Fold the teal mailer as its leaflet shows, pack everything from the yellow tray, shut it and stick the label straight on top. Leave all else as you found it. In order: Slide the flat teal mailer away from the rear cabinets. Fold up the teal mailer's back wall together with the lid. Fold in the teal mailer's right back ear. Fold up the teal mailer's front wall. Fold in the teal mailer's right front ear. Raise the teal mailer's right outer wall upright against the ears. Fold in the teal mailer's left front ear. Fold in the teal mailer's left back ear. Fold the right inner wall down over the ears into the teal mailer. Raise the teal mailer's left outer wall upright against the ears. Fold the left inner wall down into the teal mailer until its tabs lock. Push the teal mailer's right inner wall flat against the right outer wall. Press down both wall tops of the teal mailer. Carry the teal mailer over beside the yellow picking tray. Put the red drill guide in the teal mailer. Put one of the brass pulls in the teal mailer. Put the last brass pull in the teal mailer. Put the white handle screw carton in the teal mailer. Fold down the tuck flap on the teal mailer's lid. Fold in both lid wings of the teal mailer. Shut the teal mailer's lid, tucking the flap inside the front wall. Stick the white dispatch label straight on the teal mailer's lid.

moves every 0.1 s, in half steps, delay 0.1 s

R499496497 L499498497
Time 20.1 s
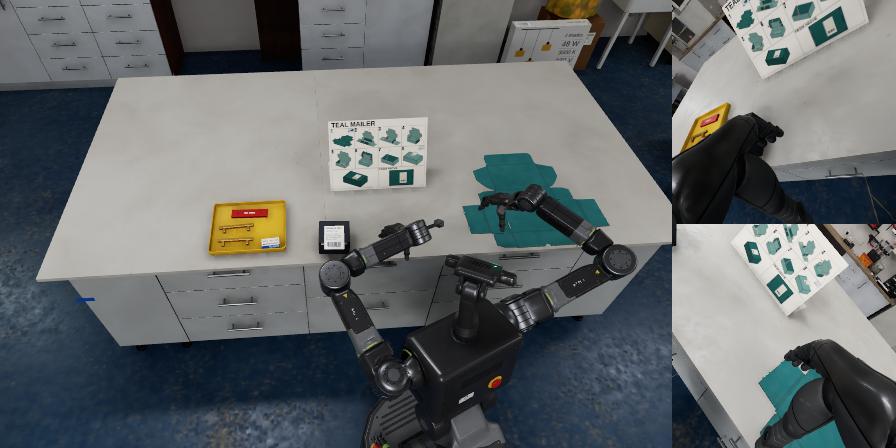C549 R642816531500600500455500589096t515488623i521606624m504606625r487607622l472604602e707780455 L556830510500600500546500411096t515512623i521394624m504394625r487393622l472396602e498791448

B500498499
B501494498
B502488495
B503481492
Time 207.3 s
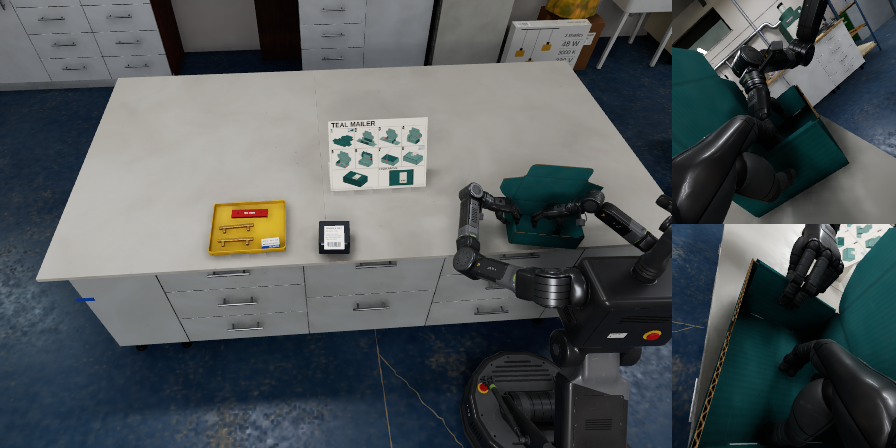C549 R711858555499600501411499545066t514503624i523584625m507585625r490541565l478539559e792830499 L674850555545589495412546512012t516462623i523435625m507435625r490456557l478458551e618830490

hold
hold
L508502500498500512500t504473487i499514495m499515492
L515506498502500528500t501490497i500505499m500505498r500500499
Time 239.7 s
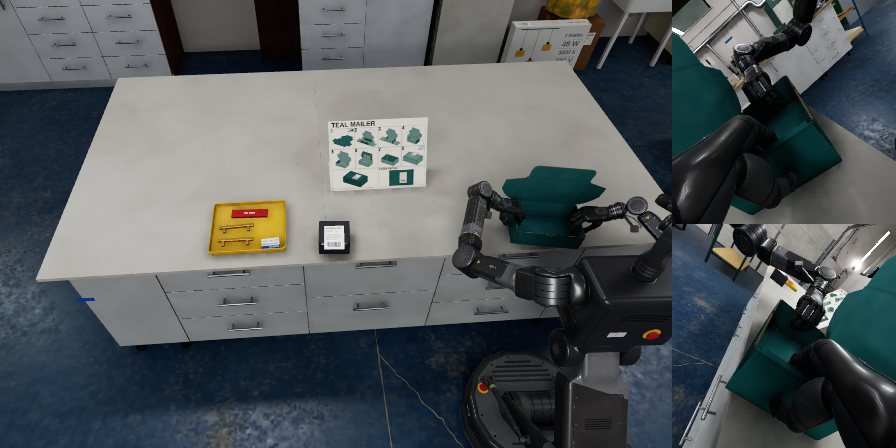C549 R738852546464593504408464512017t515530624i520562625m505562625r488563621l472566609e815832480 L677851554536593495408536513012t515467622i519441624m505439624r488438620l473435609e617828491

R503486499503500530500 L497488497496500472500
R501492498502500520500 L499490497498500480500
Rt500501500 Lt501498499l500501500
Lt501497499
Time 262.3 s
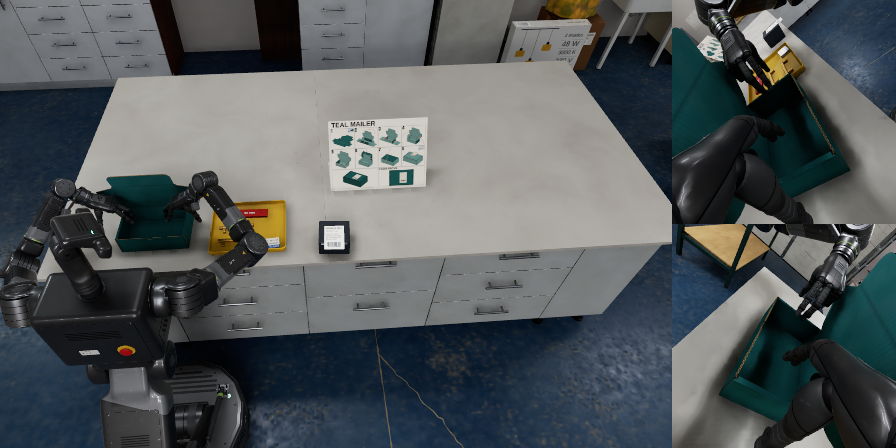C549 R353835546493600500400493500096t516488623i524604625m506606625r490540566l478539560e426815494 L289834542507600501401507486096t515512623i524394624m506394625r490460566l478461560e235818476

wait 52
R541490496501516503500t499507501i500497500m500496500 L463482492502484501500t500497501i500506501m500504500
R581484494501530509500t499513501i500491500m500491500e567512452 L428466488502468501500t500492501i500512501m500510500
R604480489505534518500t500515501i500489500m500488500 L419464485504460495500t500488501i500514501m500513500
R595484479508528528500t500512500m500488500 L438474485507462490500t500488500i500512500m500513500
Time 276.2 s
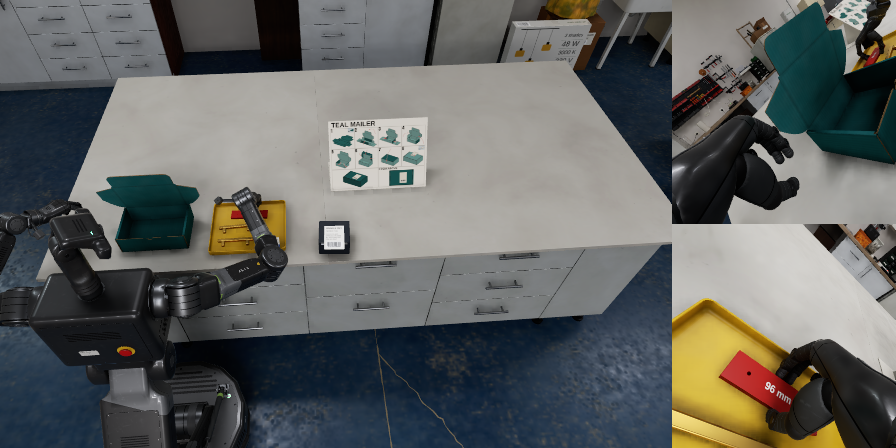C549 R410858575501600500496500600038t514518624i524571626m506571625r490540566l479539560e445816479 L259824537525590534447543427024t515473624i524434625m506434625r490460566l479461560e211822437

Ri500498500m500499500
Rt501514497i499494498m500496498r500501498l500500498
Rt502524495i499490497m500492497r500500497
Rt502526494i499489497m500490497l500500497
Ri499488497m500489497r500500497
Rt503525493i498487497r500500497l501500498
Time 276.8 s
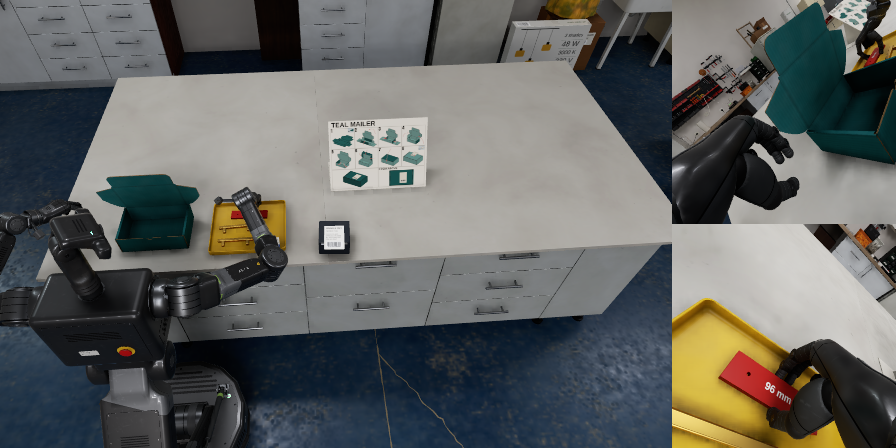C549 R410858575501600500496500600035t514520624i524569625m506570625r490540563l479539557e445816479 L259824537525590534447543427024t515473624i524434625m506434625r490460566l479461560e211822437

Rr500500497l501501498
Rr500500497l501501498
hold
Rt503525494i499488497m499489496r500501497l500500498
R502500501
R502490501l500500498
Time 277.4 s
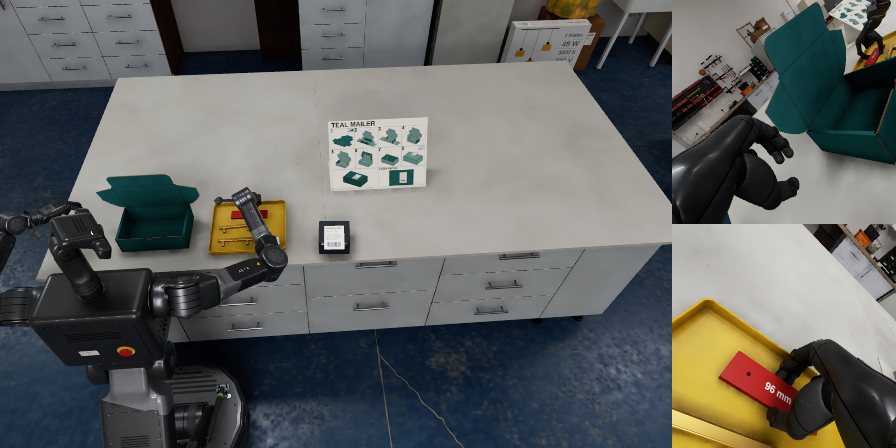C549 R410858575501600501496499600034t515520624i524569625m506569625r490540559l479540554e445816479 L259824537525590534447543427024t515473624i524434625m506434625r490460566l479461560e211822437

R502472501
R500444500r499501499l500501498
R501426498
R499442496
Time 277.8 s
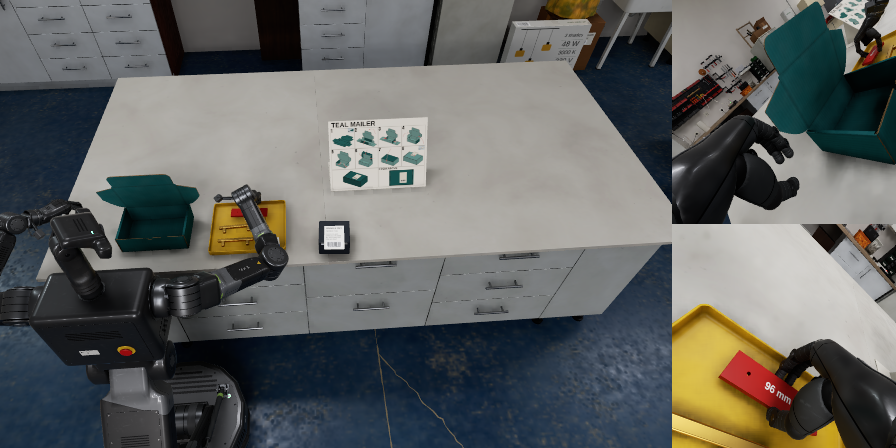C549 R410853575501600500496500600034t515520624i524569625m506569625r490541557l479541552e445814480 L259824537525591534447543427024t515473624i524434625m506434625r490460566l479461560e211822437

Rt502525494m500489496r500501499
R501496498
hold
hold
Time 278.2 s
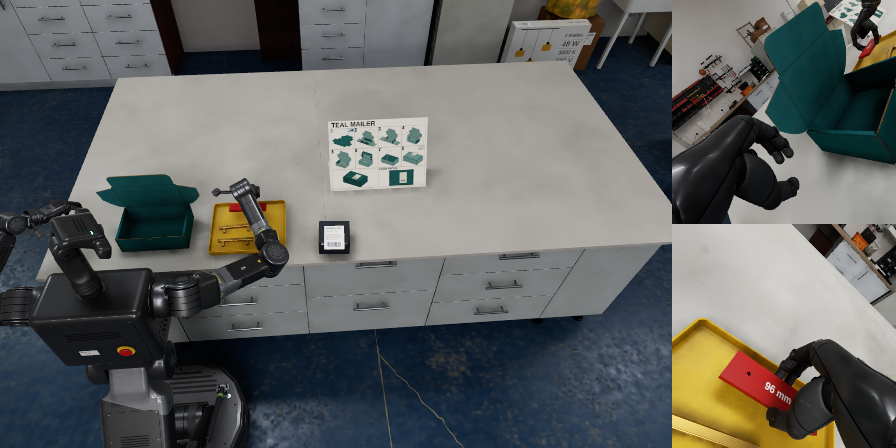C549 R410846575501600500496500600034t515520624i524569625m506569625r490542556l478541551e446812481 L259824537525590534447543427024t515473624i524434625m506434625r490460566l479461560e211822437

R469474473
R437452447
R415438431
R412446433500500500500e495492511
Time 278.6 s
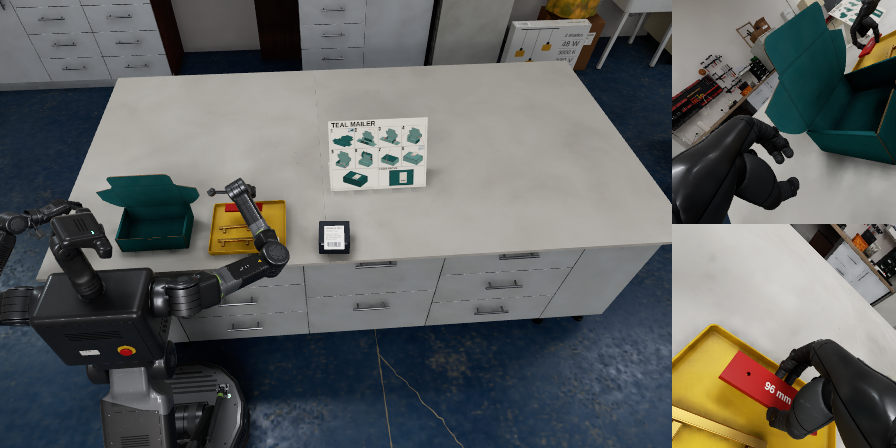C549 R404843571501600501496499600034t515520624i524569625m506569625r490542556l478541551e446811481 L259824537525590534447543427024t515473624i524434625m506434625r490460566l479461560e211822437

R402460438e481496519
R397476441
R390482443499498502500
R391488445
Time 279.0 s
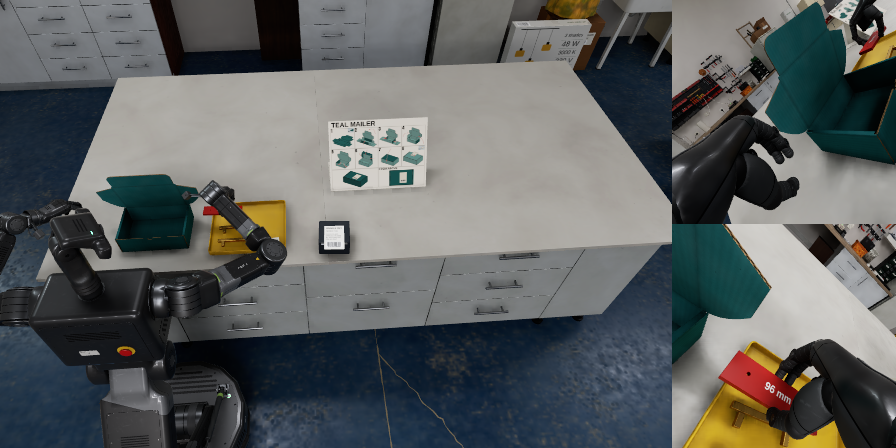C549 R386834559501600501496499600034t515520624i524569625m506569625r490542556l478541551e443811484 L259824537525590534447543427024t515473624i524434625m506434625r490460566l479461560e211822437

R386492462500498500500
R383496480498498499500
R378500493
R378502495500498500500e404500545
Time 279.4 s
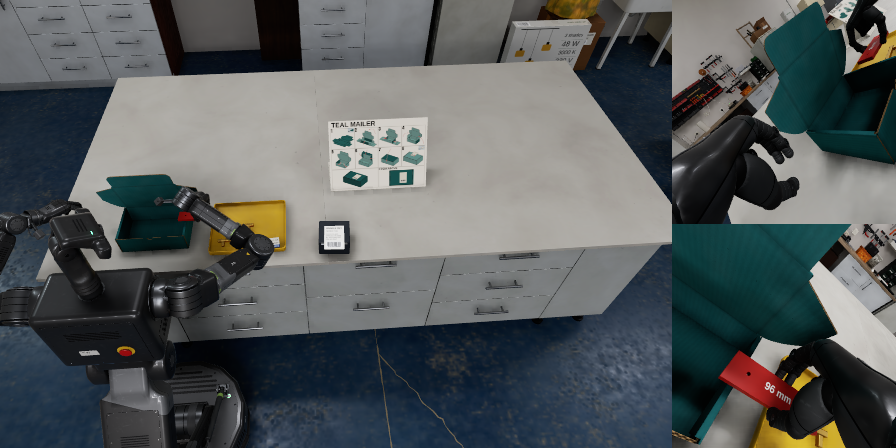C549 R363833551500600501495499600034t515520624i524569625m506569625r490542556l478541551e430814492 L259824537525590534447543427024t515473624i524434625m506434625r490460566l479461560e211822437

R380502496
R384504495500498500500
R399528496
R420556500
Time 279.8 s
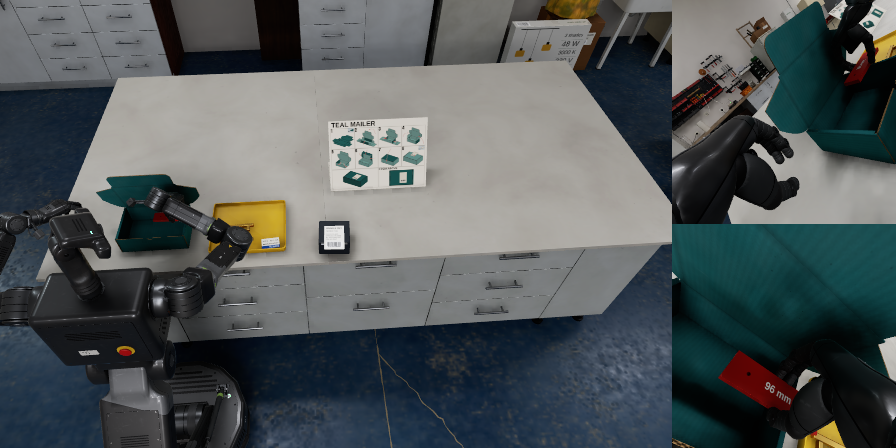C549 R339834551501600500494500600034t515520624i524569625m506569625r490542556l478541551e410814500 L259824537525590534447543427024t515473624i524434625m506434625r490460566l479461560e211822437

R457582516
R489590530
R507584525e505528485
R509566511e510522488
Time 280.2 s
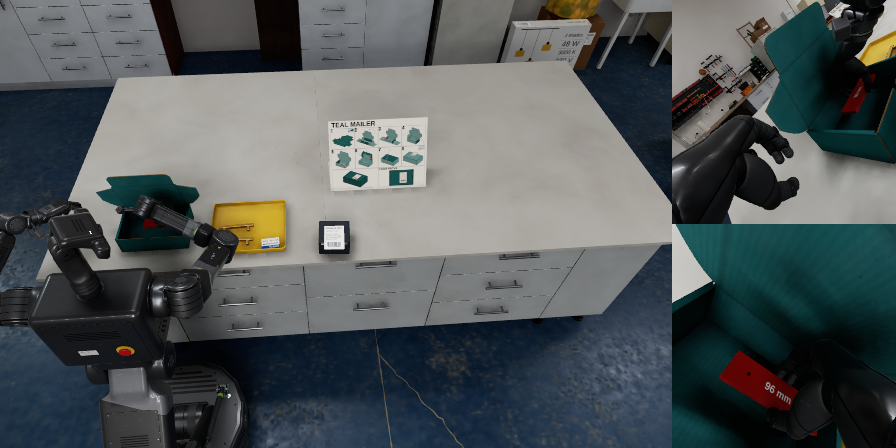C549 R328848554501600500493500600034t515520624i524569625m506569625r490542556l478541551e401819499 L258824537525590534447543427024t515473624i524434625m506434625r490460566l479461560e211822437

R508540500
R503522499
hold
R501502498
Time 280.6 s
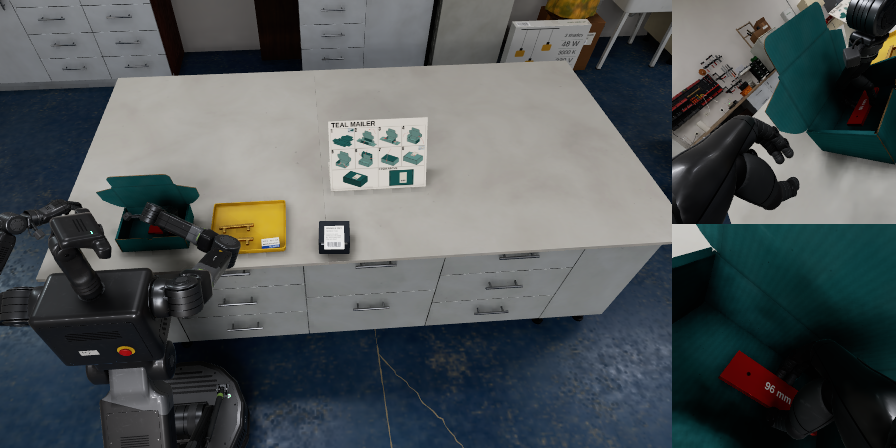C549 R329858555501600500493500600034t515520624i524569625m506569625r490542556l478541551e402823497 L259824537525590534447543427024t515473624i524434625m506434625r490460566l479461560e211822437

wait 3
Rt502513498i499494499m500494498
Rt500499500i500499500m500499500
Ri500501500m500501500
Rt500499500i500502500m500502500
Rt500499500i500503500m500502500
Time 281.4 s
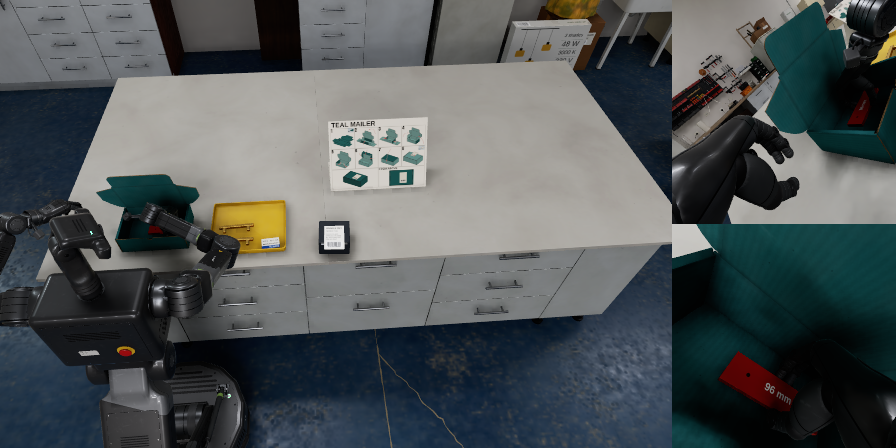C549 R329858556501600500493500600037t514518624i524570625m506570625r490542556l478541551e402823497 L259824537525590534447543427024t515473624i524434625m506434625r490460566l479461560e211822437

Rt500498500i500503500m500503500
Rt501494500i500508500m500506500r500500503l500500502
Ri500509500m500506500r500499504l500499503
Ri500509500r500497505l501498506
Rt501496500i500506500m500504500r500499505l500499504
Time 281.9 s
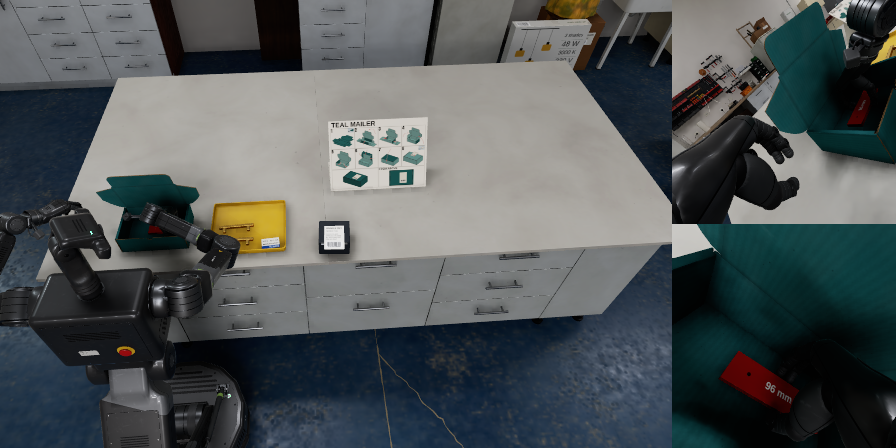C549 R329858555501600500493500600046t514515624i524576625m506576625r490542558l478541553e402823497 L259824537525590534447543427024t515473624i524434625m506434625r490460566l479461560e211822437

R505502497t501497500r500499504l500500503
R504500493m500503500r500501503l500500502
R504492493r500500502
R502480494t500501500m500501500r500500502l501499502
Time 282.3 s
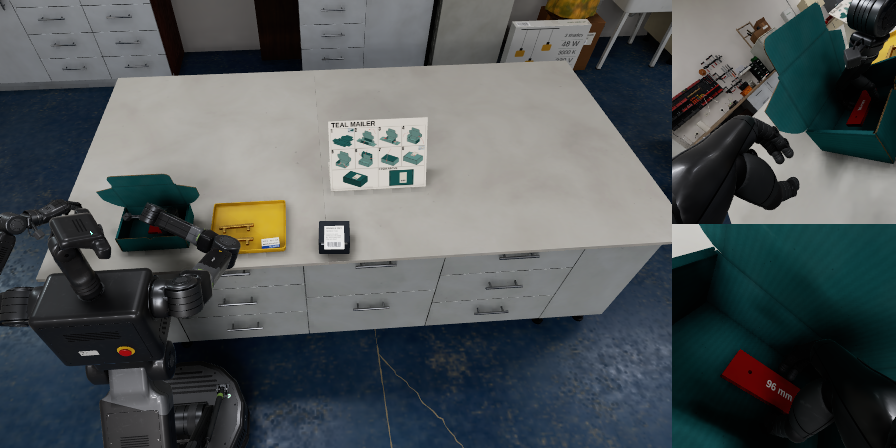C549 R329858555501600500493500600052t515513624i524582625m506579625r490540564l478540557e402823497 L259824537525590534447543427024t515473624i524434625m506434625r490460566l479461560e211822437

R504450489t500510500i499496500m500496500r500500501
R505416472t501519498i499491500m500491499r500501498l501500498
R524402472t500503500i500496500m500496500r500500501l500500501
R557414486t500502500i501493500m500496500
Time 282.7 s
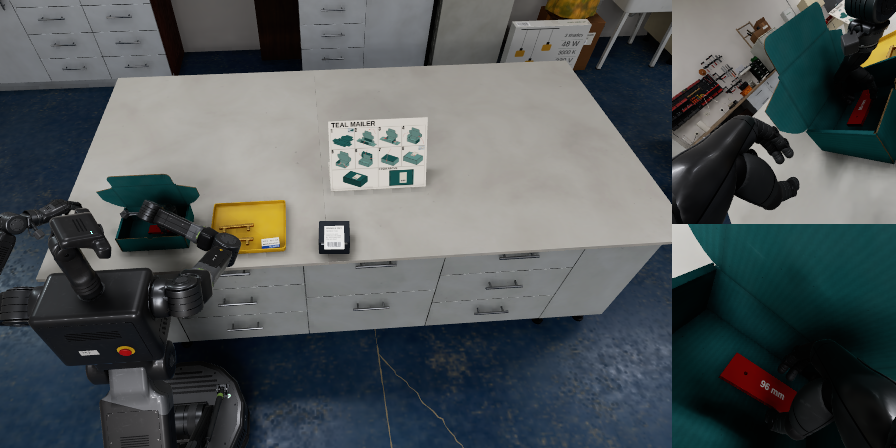C549 R329850553501600500493500600041t515521624i523578625m506576625r490540565l479539559e403820498 L259824537525590534447543427024t515473624i524434625m506434625r490460566l479461560e211822437

R592442500500500500500t499499501m500496501e575474494
R613466502502498501500i500495500e596482480
R623480496504496501500t500503500i500495500m500495500e607490466
R622490492502496501500t500501500i500499500m500499500e608496456
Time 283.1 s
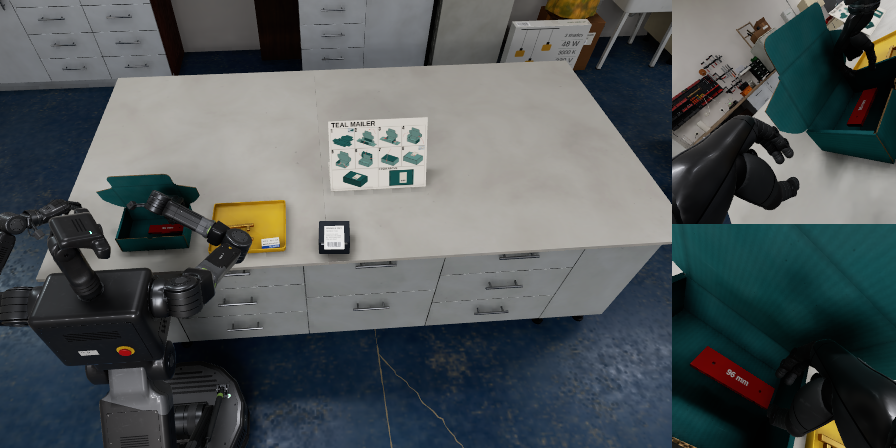C549 R344837551500600502493499600033t515523624i524572625m506570625r490540566l479539560e415815498 L259824537525590534447543427024t515473624i524434625m506434625r490460566l479461560e211822437

R621496494502496501500t501511498i499495499m500495498r500500498l500500498
R623502503t500501500i500498500m500499500r500500499l501500500
R620512512t500503500i500498500m500498500
R619524523498498499500t500509498i499494499m500495499r500500498l500500499
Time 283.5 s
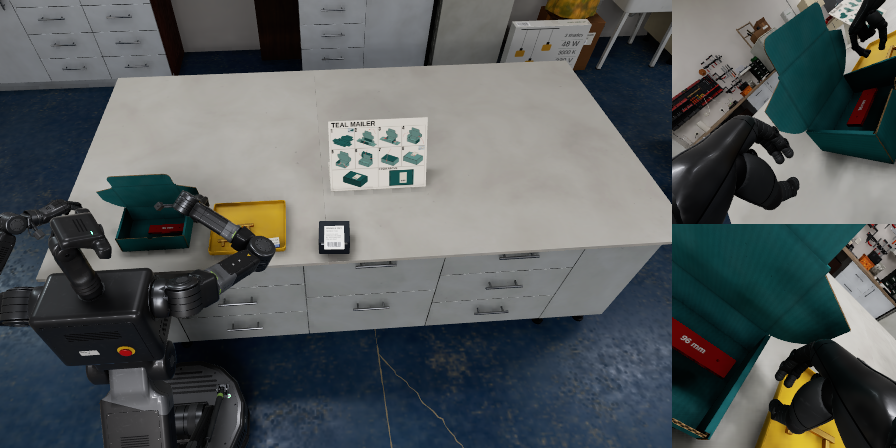C549 R368837551500600503490497599022t516530623i523567625m506566624r490540565l479539559e436815488 L259824537525590534447543427024t515473624i524434625m506434625r490460566l479461560e211822437

R613534527498496499500t500498500i500500501m500501500r500500501l500500501
R612538529498496499500t500496501i500501501
R595530525i501503501l500500501e544484461 L501498498
R562518515
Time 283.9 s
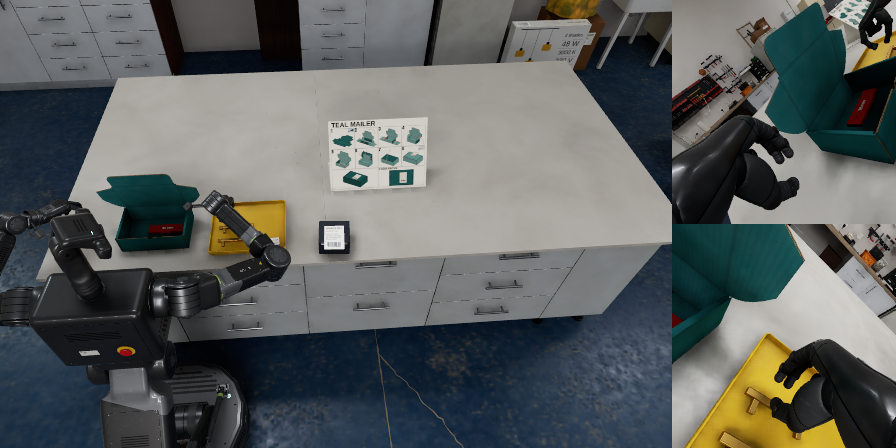C549 R390842556500600502488498599022t515529623i523566626m506566625r490540566l479539560e449813477 L259824537525590534447543427024t515473624i524434625m506434625r490460566l479461560e211822437

R529506507
R508502500
hold
hold
